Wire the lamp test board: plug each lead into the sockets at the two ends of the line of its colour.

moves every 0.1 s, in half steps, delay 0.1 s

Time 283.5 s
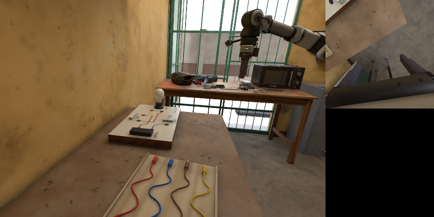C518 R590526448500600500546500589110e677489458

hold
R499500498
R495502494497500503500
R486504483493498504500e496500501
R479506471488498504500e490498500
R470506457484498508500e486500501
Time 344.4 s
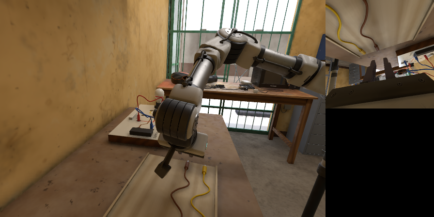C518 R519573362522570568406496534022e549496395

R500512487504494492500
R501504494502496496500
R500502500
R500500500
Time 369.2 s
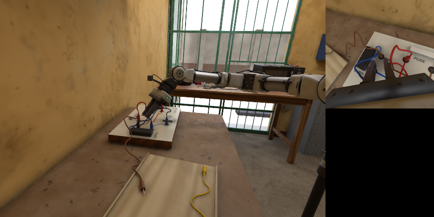C518 R482570428442576470455502589022e605532459

R503468469487524472500e466450489
R502476465487524472500e465458485
R503482459487524472500e466460484
R505492455487524472500
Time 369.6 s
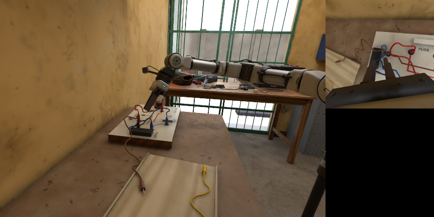C518 R483560422455585471476519595022e598520457

R502494452487524472500
R502498449487524472500
R504500448487524472500
R504500448487524472500
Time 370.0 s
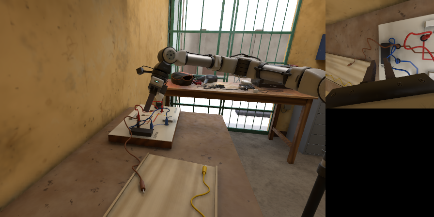C518 R484559413467589470496530595022e590515453

R503500446487524472500e463480473
R503502446487524472500
R503502446487524472500
R503502446487524472500
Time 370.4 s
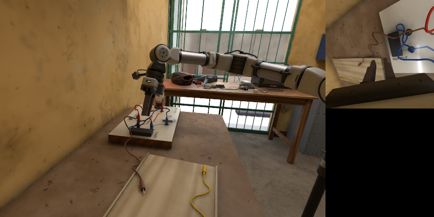C518 R485559400482592466523538590022e582512447

R503502446487524472500
R504504448487524472500
R504506448489524473500
R502510449489524473500e471502474
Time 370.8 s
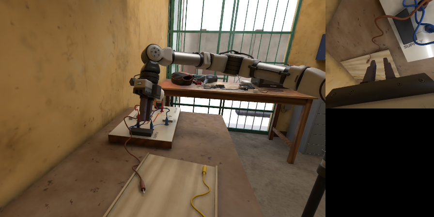C518 R485560389494591459547538580022e574513441

R502512449487524472500
R501512450487524472500
R502516452487524472500
R502520452487524472500
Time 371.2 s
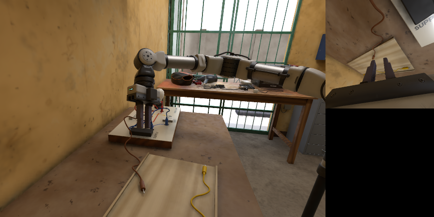C518 R486562378505587451568533566022e568515436

R501522453487524472500
R501522453487524472500
R500524456487526472500
R503528456487526472500e490524488
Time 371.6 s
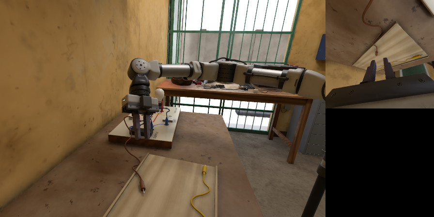C518 R486566368513580442584522549022e564520431

R501530458487524475500e490526488
R501526460488522476500e490528488
R499522467491518479500e494526489
R498518476493514485500e494516492
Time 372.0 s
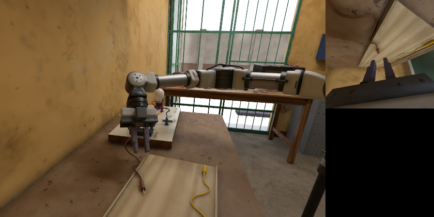C518 R486572358517571432595507532022e561526428

R499510483494510489500
R500504490498506494500
R500502497
R500502500500500500500
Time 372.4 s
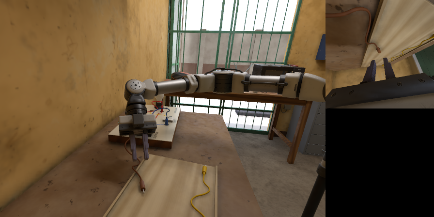C518 R486575354518567428597500524022e561529427

hold
hold
hold
R504510486500500500497
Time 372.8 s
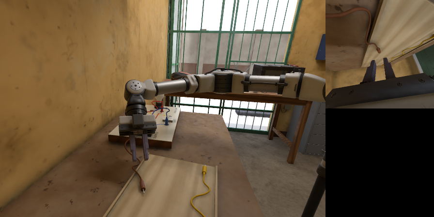C518 R486575354518567428597500524022e561529427

R507522474500498500500
R510534461
R508538460
R506534469
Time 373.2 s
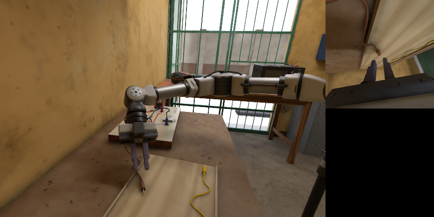C518 R488580348519567428597500525019e560531426

R503528482
R502524493
R500522497
R500514500
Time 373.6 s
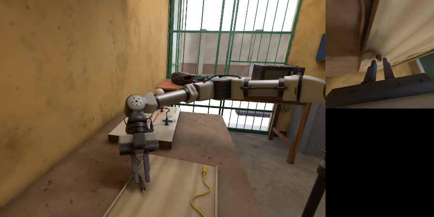C518 R488586345518567428597500525019e559535424

hold
hold
R500500500500498500481
hold
R500500500500500500500
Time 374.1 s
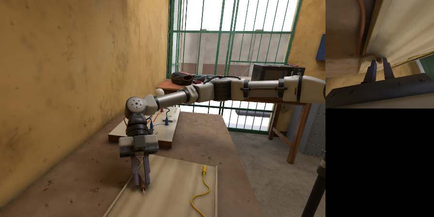C518 R488587345518567428597500525019e559536424

hold
hold
hold
R498480501503498503500e500476503
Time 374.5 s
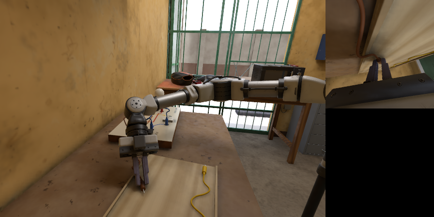C518 R488587345519567428597500525011e559536424

R498458504507496505500
R498436520513492513500
R498428538517488517500
R496436565522484521500
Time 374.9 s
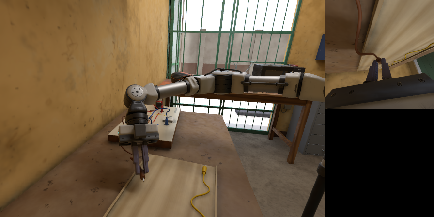C518 R488578348517573434595505529011e559529425

R494454585523482522500e520442525
R493464596525482524500e526444528
R493468599525484524500e524448527
R491468597525484524500e530454527
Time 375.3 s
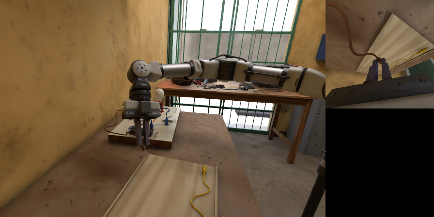C518 R487568366511586449589514543011e563516430

R491468597525484524500e529458526
R490468598525482524500e530462524
R490470598525482524500e532462523
R491474600525484524500e533466525
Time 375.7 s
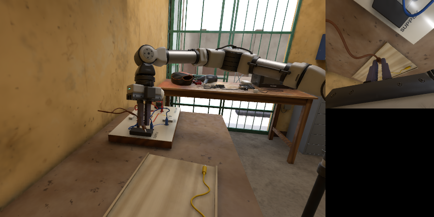C518 R485561387500594466580520557011e570507436

R491478600525484524500e537472527
R490482601525484524500e537478527
R488488603525484524500e537486527
R488494603525484524500e540488527
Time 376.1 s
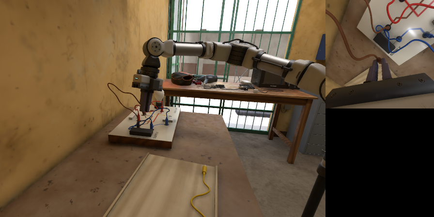C518 R483556409486598483568522570011e577501441

R489498604525484524500e541494528
R489498604525484524500e541498528
R489498604525484524500e543500527
R489498604525484524500e543506527
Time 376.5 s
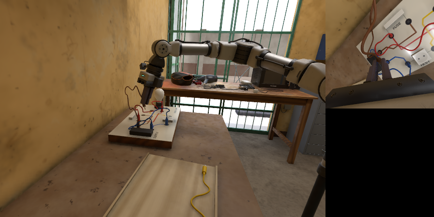C518 R481556431470595498555519581011e586500447

R489498604525482524500e541508526
R488496603525482524500e540510524
R488500600525484524500e539514522
R490510588522486524500
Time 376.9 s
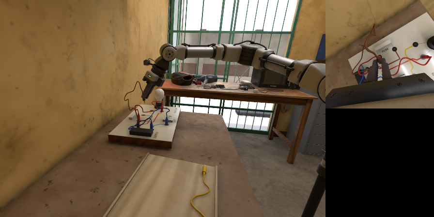C518 R478555453454588510541512590011e595501453

R491524572520486522500
R493542545517490517500
R496556521513492513500e514530511
R497562505510494510500e509528508
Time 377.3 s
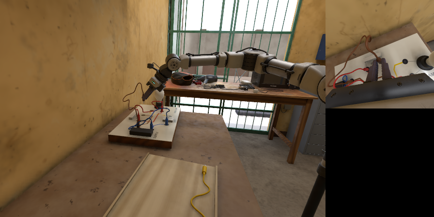C518 R477562466441579516531504595011e602508457

R500558503508496506500e508528506
R500546500505496506500e504522505
R500532500e503518503
R499514498501498502500
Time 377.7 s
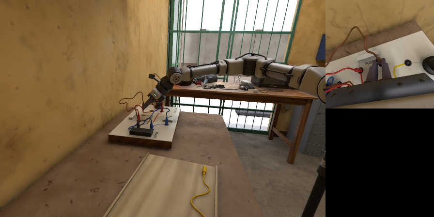C518 R477573467436575518528500596011e603513458

R500504500
hold
hold
hold
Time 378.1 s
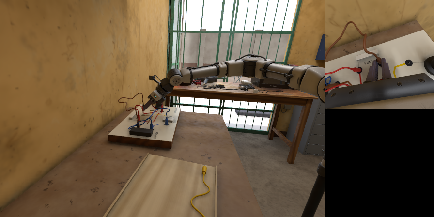C518 R477574467436575518527500596011e603515459

hold
R500506500501500502500
R502512499
R502518499
R500518500
R500524500
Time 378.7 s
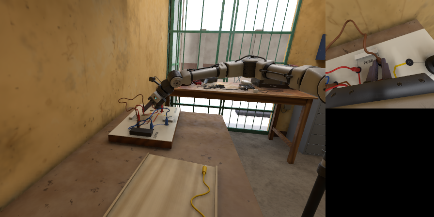C518 R477576467435574519527500596011e604516459

R500528500
R500536500e496510498
R501538502
R501538502499502496500
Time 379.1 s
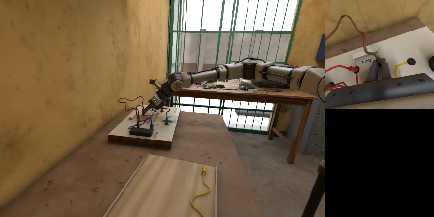C518 R477579467434573519527500596011e604518459

hold
R503524500
R503516500
R501512502
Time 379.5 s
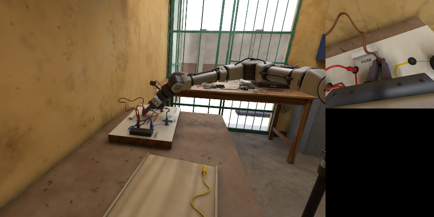C518 R477580467433572519528500596011e604519459

R501506502
hold
R503506500500500497500
hold
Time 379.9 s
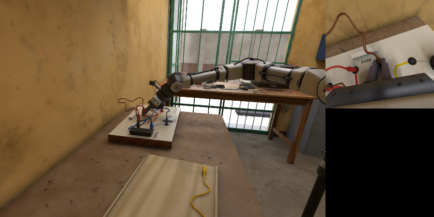C518 R477580467435573519528500596011e603518459

hold
R503502500
R503498500
R503496500
hold
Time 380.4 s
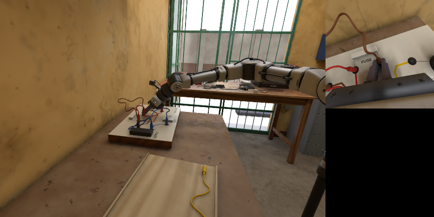C518 R477580467435573519528500596011e603518459

hold
R503496500500500500511
hold
hold
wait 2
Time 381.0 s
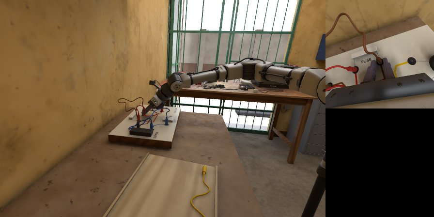C518 R477580467435573519528500596022e604518459

hold
R506492498
R521476494
R532460489500498497500
R539446484502496493500e529452504
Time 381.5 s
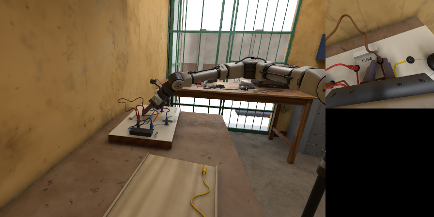C518 R479578466435574519528499596022e606516459

R535438474507490487500e519438498
R529434463512484480500e504430489
R526442453514480473500
R527460442514478470500
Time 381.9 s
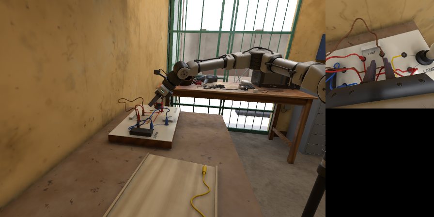C518 R486565461441578519521493598022e610504459

R530480429514476470500
R532494422516478472500e477474485
R534500421516478472500e474488487
R535502420516478472500e468502490
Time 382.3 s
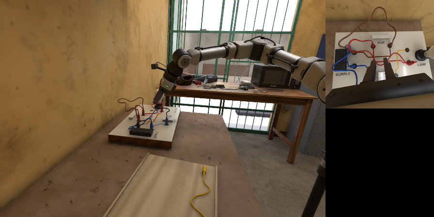C518 R493559446455587519501479598022e606495455

R535502417514478470500e464504488
R535502417514478470500
R537502418516478472500e455494477
R535502420516478472500e450504476
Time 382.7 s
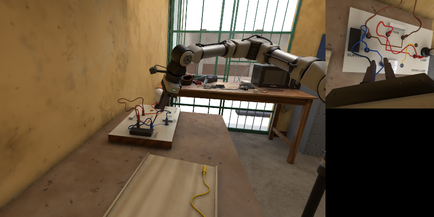C518 R500559429471593523480470593022e599494452

R535502420514478470500
R535500420514478470500
R535500420516478472500
R535500420516478472500
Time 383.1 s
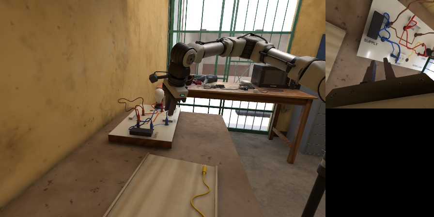C518 R508560412487594530458467584022e588493446

R535500420514478470500e441484447
R535498420514478470500e442484441
R534500421516478472500e442490439
R534502421516478472500e442500439
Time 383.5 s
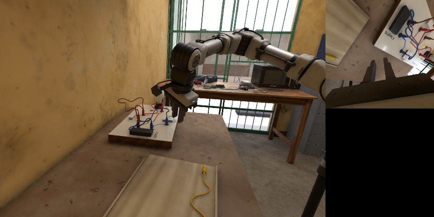C518 R515559394501592540438469572022e576490436

R533508424516478472500e443502433
R532514425516478472500e447496425
R530520429516478472500e447504422
R528526430514478470500e447522425
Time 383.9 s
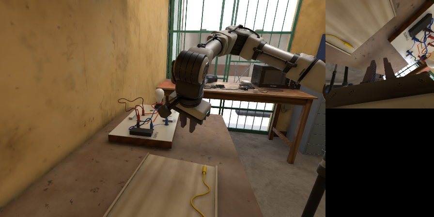C518 R522561378512585551421476557022e564489421

R528536433514478470500e448532424
R528544436516478472500e455522413
R524542441514480476500e464514411
R519536451511482478500e472514422
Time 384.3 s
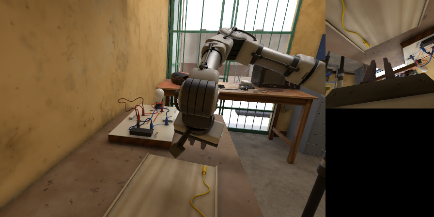C518 R528568363520575563409490540022e553494403

R515530465509488482500e482510440
R511522476506492488500e490502456
R506512485502494493500e495498475
hold
